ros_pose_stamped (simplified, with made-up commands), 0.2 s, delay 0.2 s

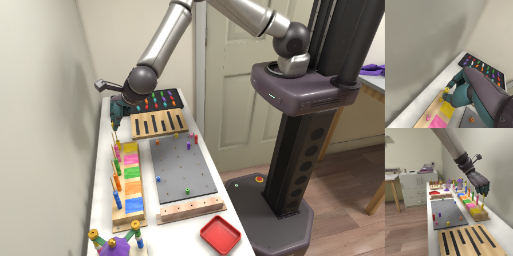R 670 -28 133, 33 7 -94, 20 -98 0, 1, tips 15 35 125, 16 57 126, 7 45 64, -10 43 57, -22 41 52. Base. Camera 614 699 611, -23 -78 -59, -96 29 -1
pose: {position: {x: 0.6698, y: -0.0285, z: 0.1330}, orientation: {x: -0.980, y: -0.100, z: -0.173, w: 0.018}}
gripper: {position: 0.0014}
thumb: {thumb_x: 0.0155, thumb_y: 0.0347, thumb_z: 0.1246}
index: {index_x: 0.0157, index_y: 0.0572, index_z: 0.1264}
middle: {middle_x: 0.0066, middle_y: 0.0450, middle_z: 0.0643}
ring: {ring_x: -0.0099, ring_y: 0.0427, ring_z: 0.0572}
little: {little_x: -0.0218, little_y: 0.0410, little_z: 0.0520}
base: {forward: 0.0000, left: 0.0000, turn_left: 0.000}

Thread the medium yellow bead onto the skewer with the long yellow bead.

pose: {position: {x: 0.6703, y: -0.0285, z: 0.0903}, orientation: {x: -0.980, y: -0.100, z: -0.173, w: 0.018}}
gripper: {position: 0.0000}
thumb: {thumb_x: 0.0159, thumb_y: 0.0430, thumb_z: 0.1223}
index: {index_x: 0.0170, index_y: 0.0479, index_z: 0.1235}
middle: {middle_x: 0.0066, middle_y: 0.0450, middle_z: 0.0642}
ring: {ring_x: -0.0100, ring_y: 0.0420, ring_z: 0.0575}
little: {little_x: -0.0214, little_y: 0.0410, little_z: 0.0519}
base: {forward: -0.0001, left: 0.0000, turn_left: 0.000}
